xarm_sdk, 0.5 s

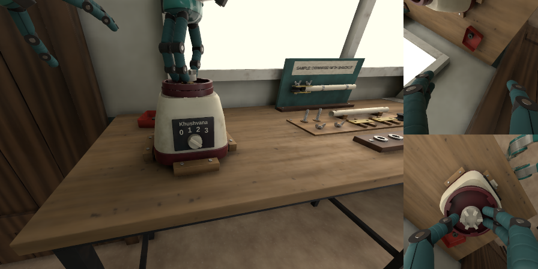R 535 63 177, 0 0 -100, -94 33 0, 41, tips 0 -30 145, 12 29 147, -12 29 146. L 554 292 237, 74 -10 -67, -35 79 -50, 126, tips 0 75 145, 12 -74 147, -12 -74 146. Base. Head 4 27. Camera 191 7 207, 89 7 -45, 8 -100 0
right.set_servo_cartesian([534.9, 62.7, 177.2, -180.0, 0.0, -109.4])
right.set_gripper_position(279)
right.move_thumb(0.0, -29.7, 145.3)
right.move_index(11.5, 28.8, 146.8)
right.move_middle(-11.5, 28.6, 146.4)
left.set_servo_cartesian([554.0, 291.7, 236.9, -143.0, 33.3, -133.9])
left.set_gripper_position(850)
left.move_thumb(0.0, 75.4, 145.4)
left.move_index(11.5, -73.8, 146.8)
left.move_middle(-11.5, -74.3, 146.3)
base.move(0.0, 0.0, 0.0)
head.move(4.3, 26.5)

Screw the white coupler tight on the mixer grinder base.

right.set_servo_cartesian([534.7, 63.8, 176.9, -180.0, 0.0, -56.4])
right.set_gripper_position(203)
right.move_thumb(0.0, -23.6, 145.3)
right.move_index(11.5, 21.8, 146.8)
right.move_middle(-11.5, 23.2, 146.3)
left.set_servo_cartesian([553.9, 291.7, 236.4, -143.0, 33.3, -133.9])
left.move_thumb(0.0, 74.7, 145.3)
left.move_index(11.5, -73.7, 146.9)
left.move_middle(-11.5, -73.9, 146.1)
base.move(-0.1, 0.1, 0.0)
head.move(4.5, 26.4)
